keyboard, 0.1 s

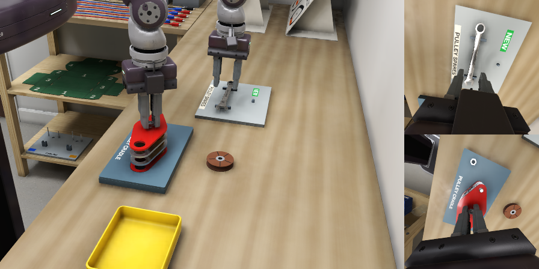R -87 428 757, -1 100 0, 94 1 35, 12. L 78 449 1001, -1 100 0, 98 1 -22, 38. Base. Camera 517, 2 52 86, 100 -4 0

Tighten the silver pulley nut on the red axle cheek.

R> e13 x12
